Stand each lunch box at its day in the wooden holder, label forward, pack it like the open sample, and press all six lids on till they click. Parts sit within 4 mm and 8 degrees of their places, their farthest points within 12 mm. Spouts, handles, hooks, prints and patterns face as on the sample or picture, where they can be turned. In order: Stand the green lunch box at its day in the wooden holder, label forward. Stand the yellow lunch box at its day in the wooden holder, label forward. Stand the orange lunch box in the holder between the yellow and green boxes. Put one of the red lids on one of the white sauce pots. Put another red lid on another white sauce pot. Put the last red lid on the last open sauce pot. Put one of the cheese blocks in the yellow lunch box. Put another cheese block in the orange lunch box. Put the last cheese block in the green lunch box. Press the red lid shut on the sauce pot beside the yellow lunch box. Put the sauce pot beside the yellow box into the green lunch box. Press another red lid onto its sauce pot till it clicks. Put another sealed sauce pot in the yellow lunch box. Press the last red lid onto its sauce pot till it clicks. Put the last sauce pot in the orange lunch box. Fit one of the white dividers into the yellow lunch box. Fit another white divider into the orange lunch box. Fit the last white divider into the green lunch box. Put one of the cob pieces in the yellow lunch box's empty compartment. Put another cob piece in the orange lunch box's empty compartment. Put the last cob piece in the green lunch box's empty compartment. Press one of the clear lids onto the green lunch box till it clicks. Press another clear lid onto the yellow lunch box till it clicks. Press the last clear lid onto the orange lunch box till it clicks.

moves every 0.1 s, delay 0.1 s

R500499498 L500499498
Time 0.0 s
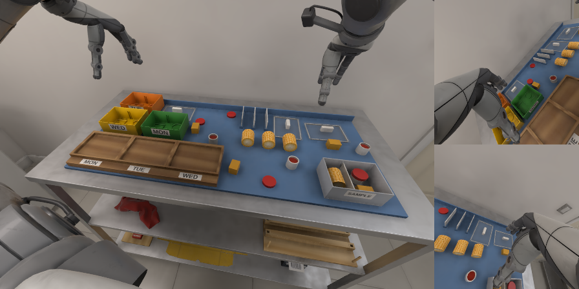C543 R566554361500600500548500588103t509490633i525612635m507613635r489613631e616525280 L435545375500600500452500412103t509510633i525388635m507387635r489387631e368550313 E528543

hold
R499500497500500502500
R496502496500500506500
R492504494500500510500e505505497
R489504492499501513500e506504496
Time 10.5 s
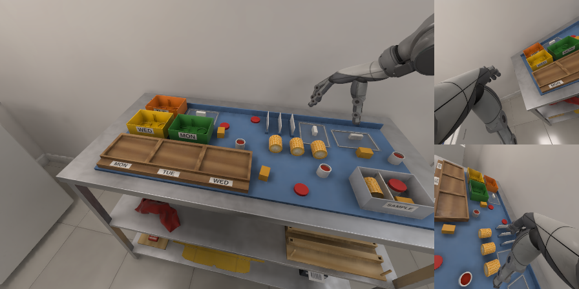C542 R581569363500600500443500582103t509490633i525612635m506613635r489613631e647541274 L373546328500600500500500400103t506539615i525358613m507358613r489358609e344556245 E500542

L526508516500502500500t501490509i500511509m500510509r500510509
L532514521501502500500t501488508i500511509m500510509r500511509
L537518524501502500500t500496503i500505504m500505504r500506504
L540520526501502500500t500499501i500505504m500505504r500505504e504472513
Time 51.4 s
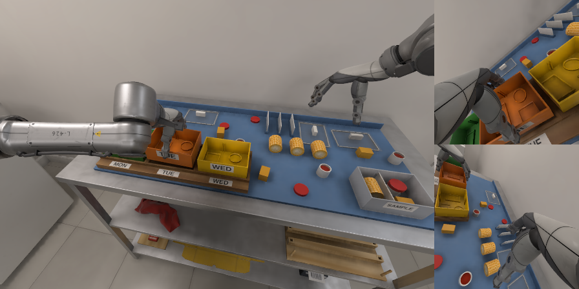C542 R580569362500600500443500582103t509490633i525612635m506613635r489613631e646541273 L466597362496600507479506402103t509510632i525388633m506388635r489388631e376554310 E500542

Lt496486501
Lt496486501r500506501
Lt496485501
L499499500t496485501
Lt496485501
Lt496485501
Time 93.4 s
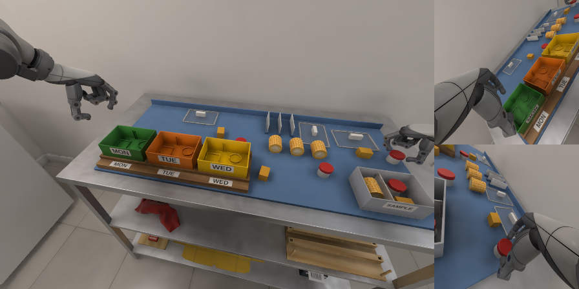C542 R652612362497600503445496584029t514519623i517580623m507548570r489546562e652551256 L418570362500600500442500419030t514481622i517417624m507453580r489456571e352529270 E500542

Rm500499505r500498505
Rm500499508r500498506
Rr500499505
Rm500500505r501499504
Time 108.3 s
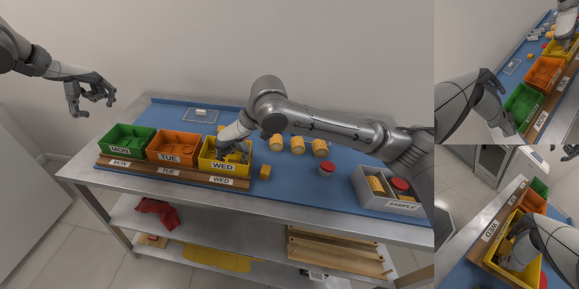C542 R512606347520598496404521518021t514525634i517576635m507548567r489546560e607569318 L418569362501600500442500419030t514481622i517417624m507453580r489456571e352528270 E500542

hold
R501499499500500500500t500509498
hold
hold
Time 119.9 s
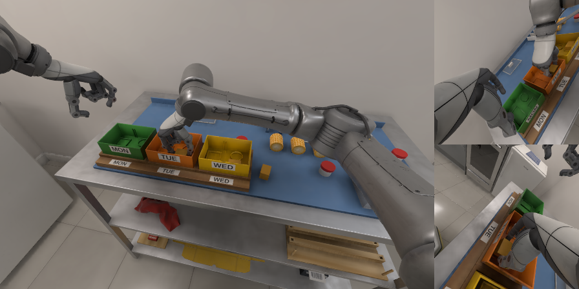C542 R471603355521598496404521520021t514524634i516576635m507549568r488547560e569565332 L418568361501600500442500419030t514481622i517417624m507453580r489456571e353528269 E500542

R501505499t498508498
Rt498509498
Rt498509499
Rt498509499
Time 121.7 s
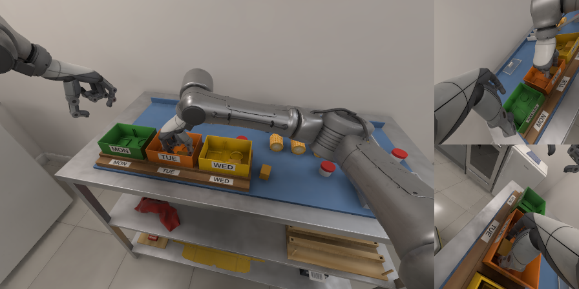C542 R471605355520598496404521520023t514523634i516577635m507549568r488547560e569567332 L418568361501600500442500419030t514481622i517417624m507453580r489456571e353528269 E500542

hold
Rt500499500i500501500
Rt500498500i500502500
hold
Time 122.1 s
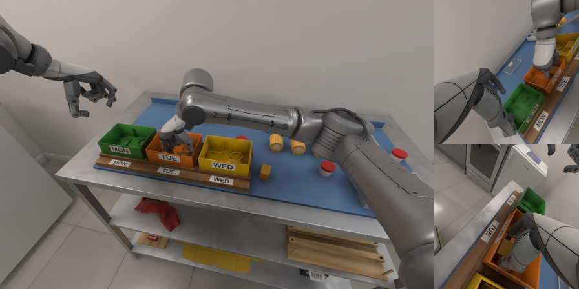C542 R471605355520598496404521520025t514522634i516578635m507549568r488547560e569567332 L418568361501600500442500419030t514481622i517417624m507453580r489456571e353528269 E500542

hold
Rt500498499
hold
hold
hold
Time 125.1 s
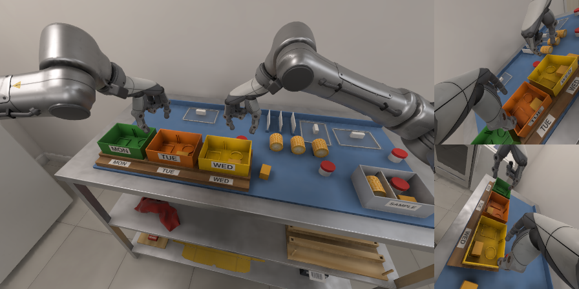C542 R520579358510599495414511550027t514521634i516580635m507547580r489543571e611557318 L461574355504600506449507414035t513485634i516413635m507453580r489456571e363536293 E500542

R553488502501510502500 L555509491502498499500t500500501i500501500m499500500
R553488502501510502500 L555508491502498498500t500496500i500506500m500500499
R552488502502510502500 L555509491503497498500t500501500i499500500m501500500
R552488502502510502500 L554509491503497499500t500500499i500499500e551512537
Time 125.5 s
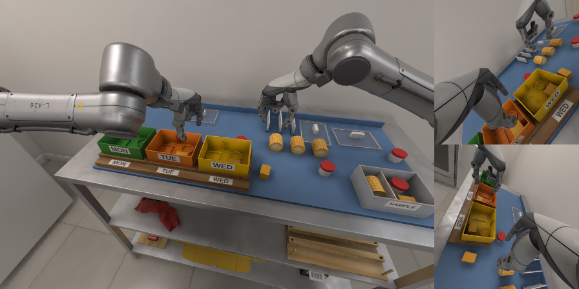C542 R542575359506600496423507563027t514521634i516581635m507547580r489543571e627554303 L485578352506599509453510413031t513483634i516418635m506453580r489456571e379543312 E500542

R552487502502510501500 L554508491502498499500t500501500i500497500m500500501e552509533
R552487501502510501500 L553508490502498499500t500499500e554508528
R551489501502510502500 L553509490503497499500
R548488501502510502500 L553509491503497498500
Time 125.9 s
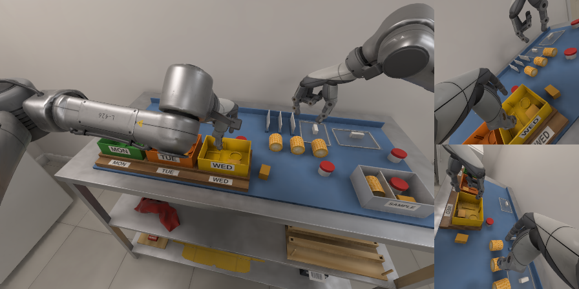C542 R565570360502600499433503574027t514521634i516581635m507547580r489543571e640549287 L509582349506599512456514411034t513484634i516415635m507453580r489456571e402547326 E500542

R543489501501509501500e513485472 L552511491503497498500
R531494501501506500500 L546519492503497498500
R520499500501504500500 L539528493502498499500
R509501500 L527533496e528520502
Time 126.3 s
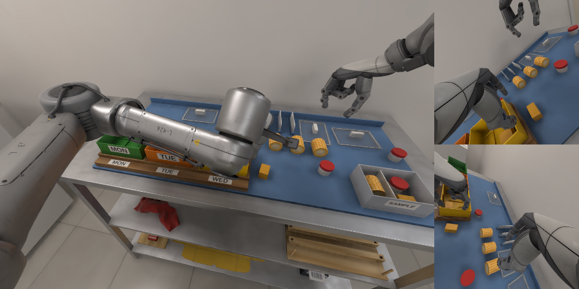C542 R581566361500600500442500581027t514521634i516581635m507547580r489543571e646543274 L530589346507598516461518410034t513484634i516415635m507453580r489456571e427552334 E500542

R501500499500501500500 L515533497
R498499499 L505527498501500499500
L500520498
L499511499
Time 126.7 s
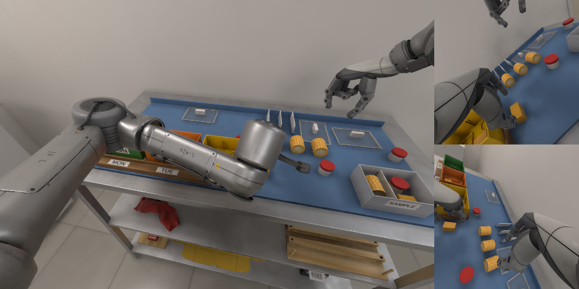C542 R583567361500600500443500582027t514521634i516581635m507547580r489543571e646543272 L537602345508598517461518410034t513484634i516415635m507453580r489456571e436560334 E500542

hold
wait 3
L499499499
hold
R498499499 L498499499
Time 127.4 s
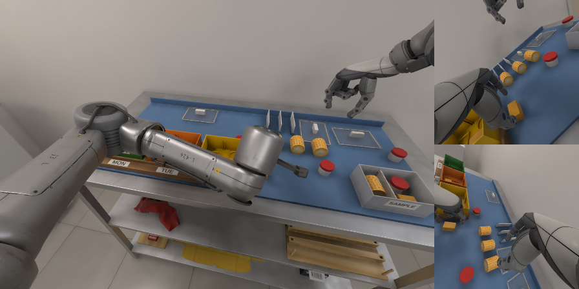C542 R583567361500600500443500582027t514521634i516581635m507547580r489543571e646543272 L537604345508598517461519410034t513484634i516415635m507453580r489456571e436563333 E500542

R497499499 L497499499
hold
hold
hold
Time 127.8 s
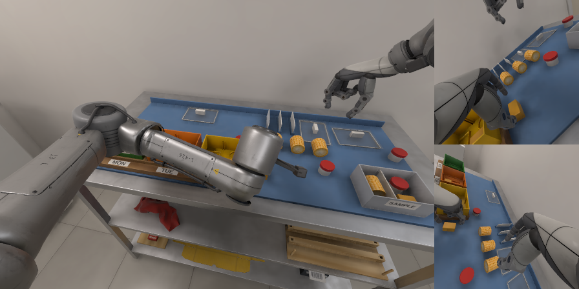C542 R583567361500600500443500582027t514521634i516581635m507547580r489543571e646543273 L536604345508598517461519410034t513484634i516415635m507453580r489456571e435563333 E500542

L498506500500499500500
L497512500500498501500
L497513499
L499512499
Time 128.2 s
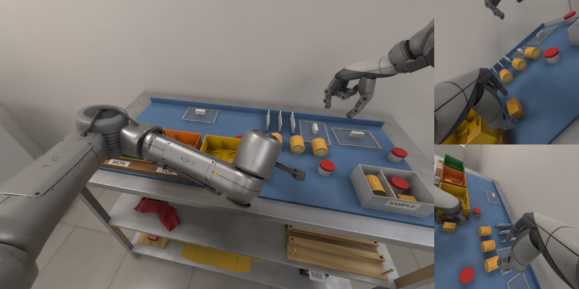C542 R583567361500600500443500582027t514521634i516581635m507547580r489543571e646543273 L536607345507598517463518409034t513484634i516415635m507453580r489456571e435564333 E500542

L499509499e500504499
L499506499e501502499
Le499500500
hold
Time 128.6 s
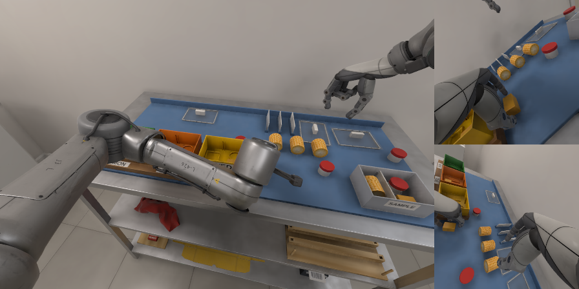C542 R583567361500600500443500582027t514521634i516581635m507547580r489543571e646543272 L536612345507598517463518409034t513484634i516415635m507453580r489456571e435567333 E500542

L499499499
Lt500499500i500502500
Lt501496500i500505500
Lt501493500i500508500
Lt502490500i500510500
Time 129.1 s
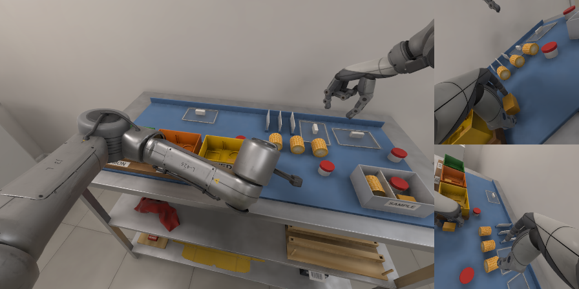C542 R583567361500600500443500582027t514521634i516581635m507547580r489543571e646543273 L536612345507598517463518409031t513483634i516417635m507453580r489456571e435567333 E500542

Lt502491500i500505500
Lt500502500i500501500
Lt500499500i501505499m500500499r500500499
Lt500495499i501510498m500500496r500500497
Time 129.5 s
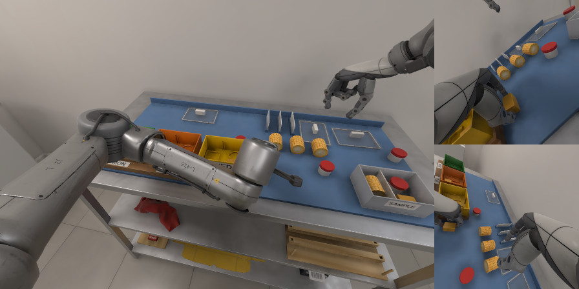C542 R583567361500600500443500582027t514521634i516581635m507547580r489543571e646543273 L536612345507598517463518409022t514476634i516422636m507453580r489456571e435567333 E500542

Lt500493499
Lt500491498m500500497r500500497
Lt501491499i501508499m500500497r500500497
Lt500491499m500500497r500500497
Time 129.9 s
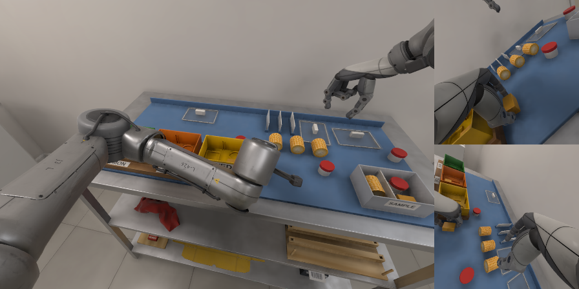C542 R583567361500600500443500582027t514521634i516581635m507547580r489543571e646543273 L536612345507598517463518409021t514477634i517425635m507453576r489456568e435567333 E500542

Lt500492499m500500497r500500497
L499498499t500492498i500508498m500500497r500499497
L499492499
L499483499t500492498m500500497r500499497
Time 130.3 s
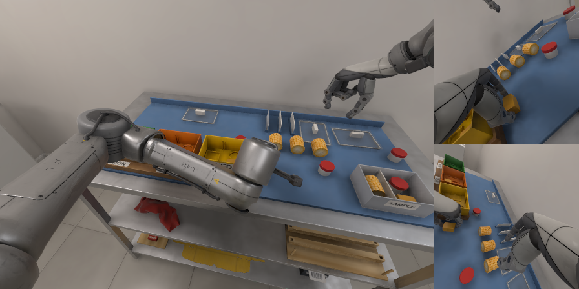C542 R583567361500600500443500582027t514521634i516581635m507547580r489543571e646543273 L536612345507598517463518409021t514476634i517425635m507453572r489456564e435567333 E500542

L498471499
L496462500t500491499m500499497r500499498
L486458502e488473502
L476459503500502500500e473472500
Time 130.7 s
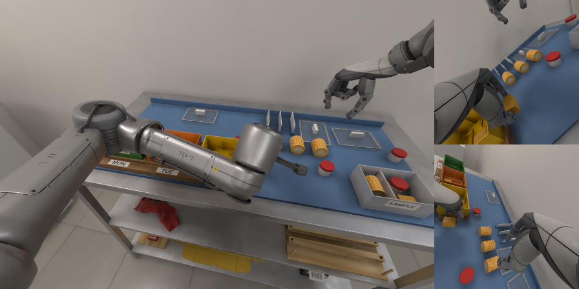C542 R583567361500600500443500582027t514521634i516581635m507547580r489543571e646543272 L535601345507598517463518409021t514477634i516426635m507453569r489454561e435561333 E500542

L472469503499509500500e463480497
L470482504499515500500t500491498m500499500e453491492
L464489506500518500500t500491498e443496486
Re500501502 L457493507500519500500t500491498e436496481
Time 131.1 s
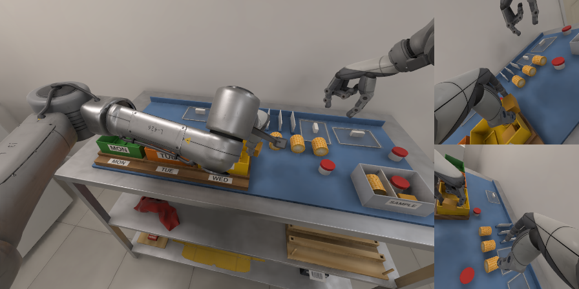C542 R583567361500600500443500582027t514521634i516581635m507547580r489543571e646543273 L524587347509598515452518414021t514477634i516426635m507452568r489454561e419551332 E500542

L452498507500519500500t500492499e434496474
L450497508500518499500t500492499e435492468
L450497508499518499500t500492499
L450497509499518500500t500491498
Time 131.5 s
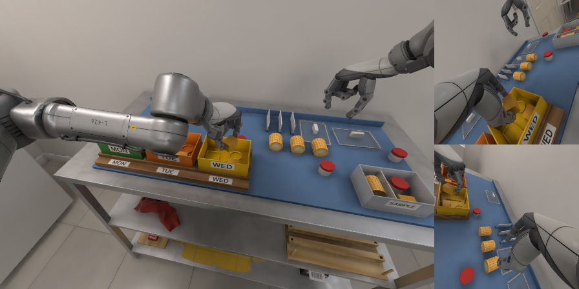C542 R583567361500600500443500582027t514521634i516581635m507547580r489543571e647544272 L505586350513598513430518431022t514477634i516426635m507451568r489454561e392549321 E500542

R499499498 L449498509499519500500t500491498
L449497509499519500500t500491498
L450497509499518500500t500491499
L450497509499518500500t500491499
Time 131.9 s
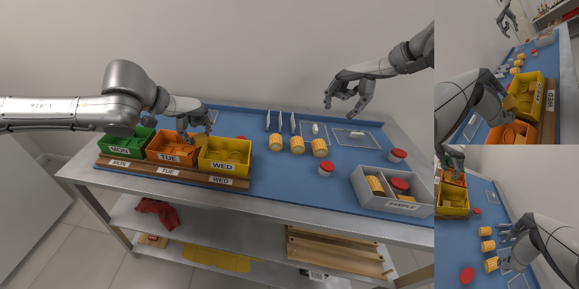C542 R583567361500600500443500582027t514521634i516581635m507547580r489543571e647544272 L484585354516598508413518453022t514476634i516426635m507451568r489454561e372540305 E500542

L450497509500518500500t499491499
L451496508500518500500t499491498
L450497508499519501500t499491498
L450497508499519501500t499491498
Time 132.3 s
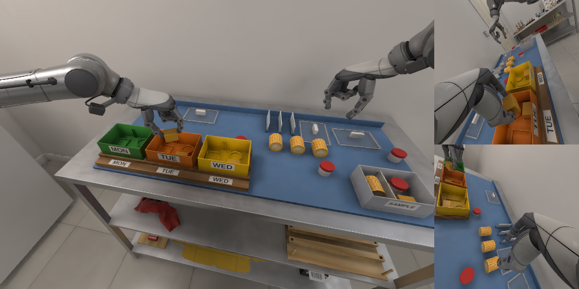C542 R583567361500600500443500582027t514521634i516581635m507547580r489543571e647544273 L463584358518598505404519478022t514476634i516426635m507451568r489454561e363536295 E500542

L451497507498519500500t499491498
L453498507498519500500t499491498
L462500506499519501500t499491498
L471503504499517501500t499491499e510505515
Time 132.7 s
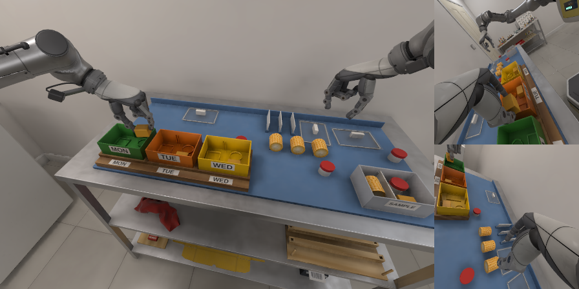C542 R583567361500600500443500582027t514521634i516581635m507547580r489543571e647544272 L442582362520598499402520505021t514476634i516426635m507451568r489454561e362541293 E500542

L477510503499511501500t499491499
L480516502t499491498
L487518501t499491498
L494515500t499491498
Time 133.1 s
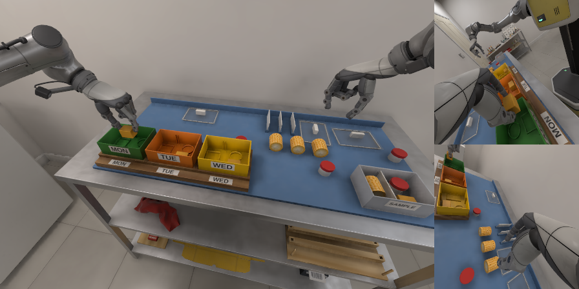C542 R583567361500600500443500582027t514521634i516581635m507547580r489543571e647544272 L431586364519598496404520521021t514476634i516426635m507451568r489454561e363543295 E500542

L499509499t499491498
Lt499491498
L501499499500500501500t499491498
Lt499491499
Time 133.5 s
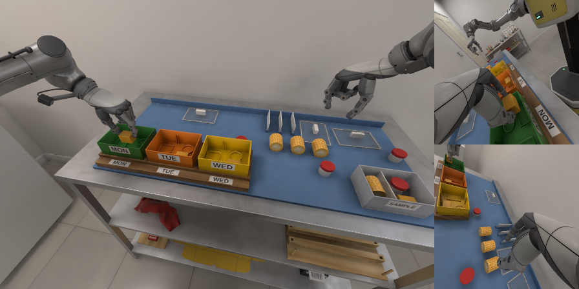C542 R583567361500600500443500582027t514521634i516581635m507547580r489543571e647544272 L430591364519598496404519521021t514476634i516426635m507451568r489454561e363545295 E500542

Lt499491499
Lt499491498
Lt499491498
Lt499491498
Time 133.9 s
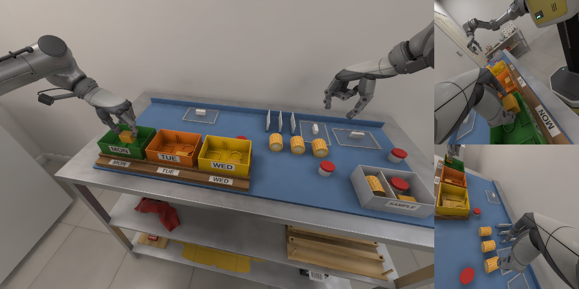C542 R583567361500600500443500582027t514521634i516581635m507547580r489543571e647544272 L430591364518598496404518521021t514476634i516426635m507451568r489454561e363545295 E500542

Lt499491498
Lt498491498
Lt498491498
Lt498491498
Lt498491498
Lt498491498
L500499498t498491499
Lt498491499
L501503499t498491498
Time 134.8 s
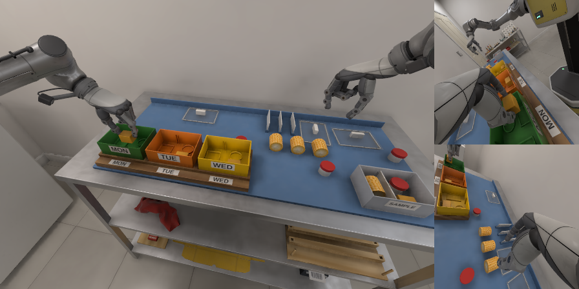C542 R583567361500600500443500582027t514521634i516581635m507547580r489543571e647544272 L430591364518598496404518521022t514476634i516426635m507451568r489454561e363545295 E500542

L502510500t498491498i502507499
L502516500t498491498
L501519499t498491498
R500499499 L500519498t498492498
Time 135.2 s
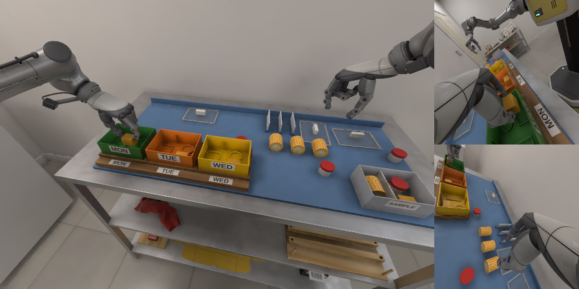C542 R583567361500600500443500582027t514521634i516581635m507547580r489543571e647544272 L430595364518598496404518521021t514476634i517425635m507451568r489454561e364547296 E500542

L500516499t498492498
L500514499t498492498
L500511499t498492498
L500508499t498492499e501502502
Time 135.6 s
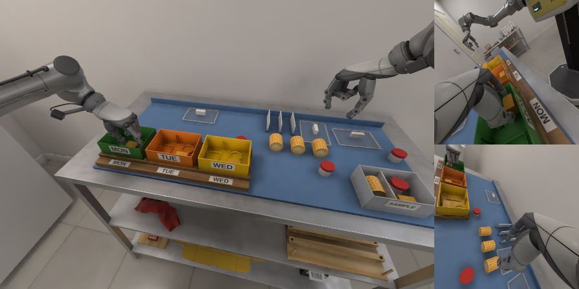C542 R583567361500600500443500582027t514521634i516581635m507547580r489543571e647544272 L431603364518598496404518521021t514476634i517425635m507451568r489454561e364551296 E500542

L500506499t498492499
L500503499t498492499
L500501498t498491498
Lt498491498
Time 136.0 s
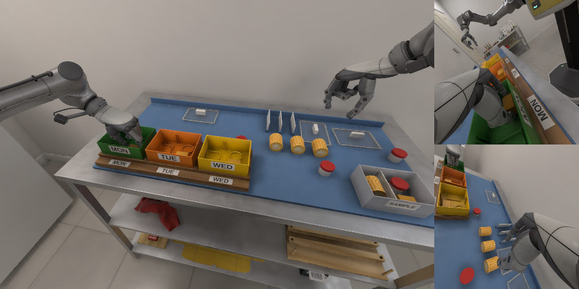C542 R583567361500600500443500582027t514521634i516581635m507547580r489543571e647544272 L431606364518598496404518521022t514476634i517425635m507451568r489454561e364552296 E500542

Lt498492498
Lt498492498
Lt498492498
Lt498492499
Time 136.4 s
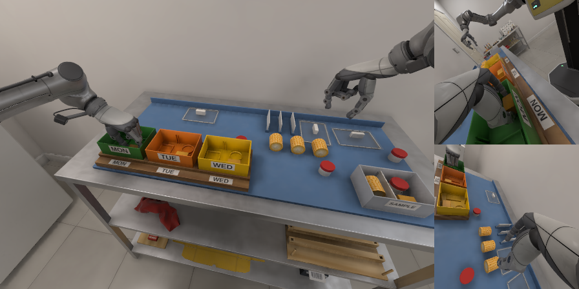C542 R583567361500600500443500582027t514521634i516581635m507547580r489543571e647544272 L431606364518598496404518521021t514476634i517425635m507451568r489454561e364552296 E500542

Lt498492499
Lt499492499
Lt499496499i500504499
Lt500500499i500501500
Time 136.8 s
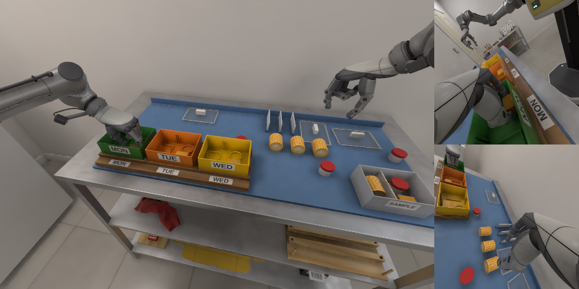C542 R583567361500600500443500582027t514521634i516581635m507547580r489543571e647544272 L431606364518598496404518521022t514476634i517425635m507451568r489454561e364552296 E500542

Lt500501500i500499500
hold
Lt500501500i500499500
Li500499500
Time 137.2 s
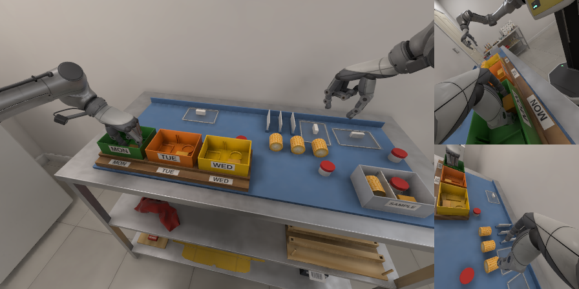C542 R583567361500600500443500582027t514521634i516581635m507547580r489543571e647544272 L431606364518598496404518521024t514478634i517424636m507451568r489454561e364552296 E500542

Lt500502500i501497500
hold
Li500497500
Lt500499500
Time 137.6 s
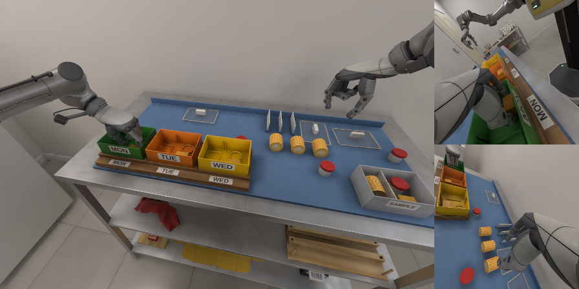C542 R583567361500600500443500582027t514521634i516581635m507547580r489543571e647544272 L430606364518598496404518521027t514480634i518422636m507451568r489454561e364552296 E500542

hold
Li500497500
hold
hold
hold
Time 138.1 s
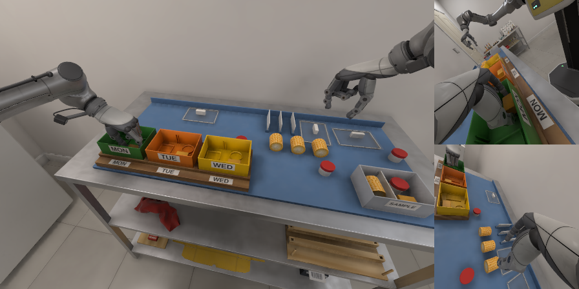C542 R583567361500600500443500582027t514521634i516581635m507547580r489543571e647544272 L430606364518598496404519521026t514479634i518422635m507451568r489454561e364552296 E500542

L501491499
L501482499
L500470499i499497500
L503463499t500499500i498499500m500502512r500503511
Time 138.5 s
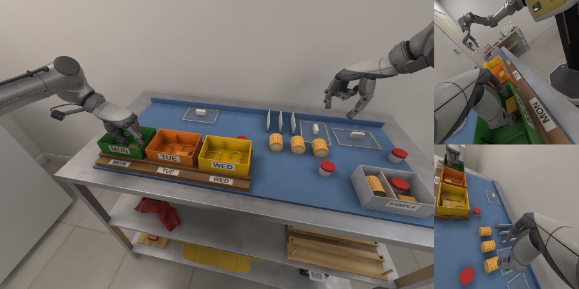C542 R583567361500600500443500582027t514521634i516581635m507547580r489543571e647544272 L431601364518598496404519521026t514479634i518421635m507451568r489454561e364550296 E500542

L516466501501498501500t501495500i499505500e505484505
L532475504500495501500t501492500i499509500r500501508
L544487506500494502500t501490500i500511500
L551497508500493503500t501490501
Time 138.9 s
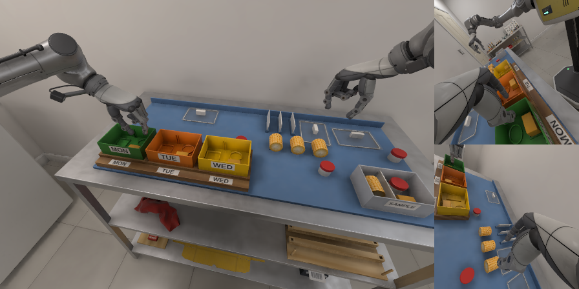C542 R583567361500600500443500582027t514521634i516581635m507547580r489543571e647544273 L440588366517599497403517516017t515473634i516426636m507453579r489457571e365544298 E500542

L554502507501493503500i500505500e521499523
L553502507501493503500t500498500i500504500e523497523
L553501506501492502500t500498499i500503499e526496525
L554502507501492502500t501489497i502511497m500500498r500500498e528497524
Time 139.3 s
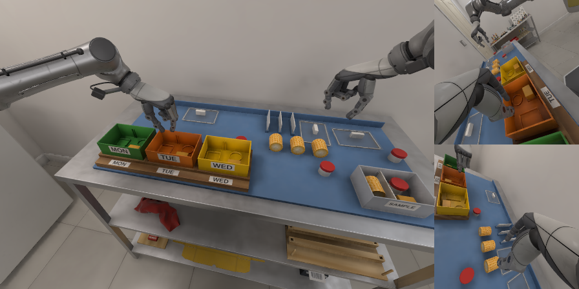C542 R583567361500600500443500582027t514521634i516581635m507547580r489543571e647544272 L462589369512599498401512506005t516465634i517434636m507453580r489457571e374543307 E500542

L553503507502493502500t500499500i500501500m500500501r499500500e531498525
L553503507501493503500i500497501m500500501r500500501e535495525
L553502507501492503500r500500501
L553502508501492502500
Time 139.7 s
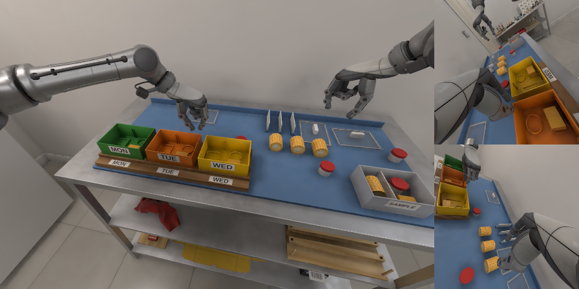C542 R583567361500600500443500582027t514521634i516581635m507547580r489543571e647543272 L486590373507600499400507495002t516463634i517436635m507453580r489457571e387540318 E500542

L552502508501493502500
L552503507501493503500e545495520
L550504507501492503500e545494517
L546506506501492503500e544495514
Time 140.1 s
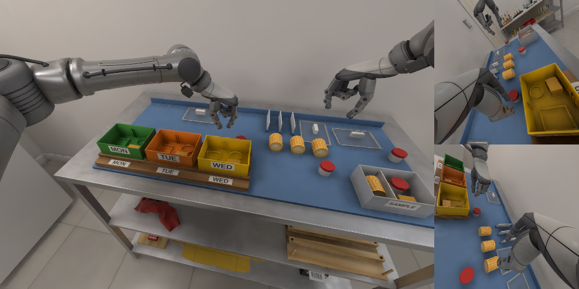C542 R583567361500600500443500582027t514521634i516581635m507547580r489543571e647544272 L508591376502600499401502485004t516464634i517435635m507453580r489457571e405538327 E500542

L535513505501494501500
L522519503
L509520501
L502516500
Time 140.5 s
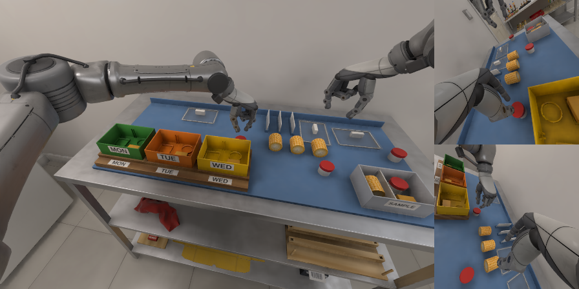C542 R583567361500600500443500582027t514521634i516581635m507547580r489543571e646544272 L522598378500600500402500478004t516464634i517435635m507453580r489457571e419539331 E500542

L499508500
L500502499500500500500
hold
hold
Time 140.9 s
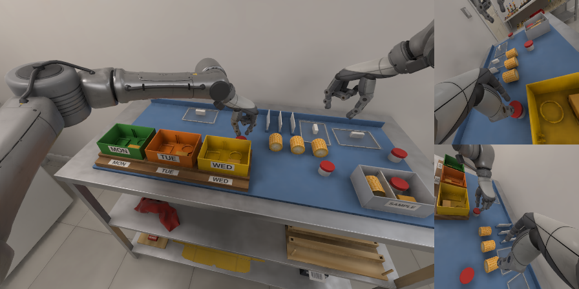C542 R583567361500600500443500582027t514521634i516581635m507547580r489543571e647544272 L522601378501600500402500478004t516464634i517435635m507453580r489457571e420541332 E500542

hold
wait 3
L498499499
hold
hold
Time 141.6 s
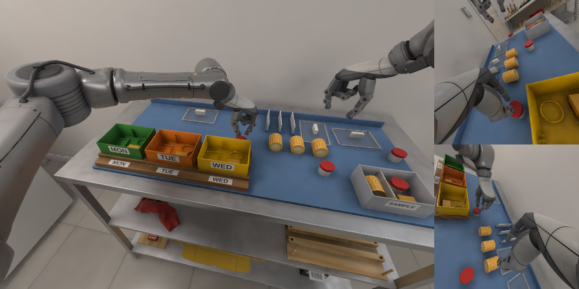C542 R583567361500600500443500582027t514521634i516581635m507547580r489543571e646544272 L522601379500600500402500478004t516464634i517435635m507453580r489457571e420541332 E500542

hold
L497503499
L496507499
L497508499
L498507499
